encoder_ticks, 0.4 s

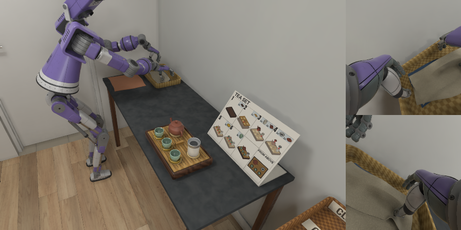R joints 78 6 -75 56 -3 -49 76, 682 13 799, 34 0 -94, 94 1 34, 69, tips 15 5 124, 21 89 125, 4 89 125, -13 90 122. L joints 67 22 -29 77 22 -73 22, 651 193 867, -1 0 -100, -100 -1 1, 45, tips 15 -17 124, 21 -77 125, 4 -77 126, -13 -77 122. Torso joints 441. Base. Camera -65 -1518 1636, 38 72 -59, 89 -45 3
2934,2116,1199,2685,2015,1493,2916,69,15,5,124,21,89,125,4,89,125,-13,90,122,2808,2293,1721,2921,2300,1223,2304,45,15,-17,124,21,-77,125,4,-77,126,-13,-77,122,441,0,0,2048

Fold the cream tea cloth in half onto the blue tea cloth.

2922,2135,1198,2733,2012,1466,2913,71,16,4,124,21,89,125,4,88,125,-13,89,122,2808,2293,1721,2922,2300,1223,2304,45,15,-17,124,21,-78,125,4,-77,126,-13,-77,122,441,0,0,2048
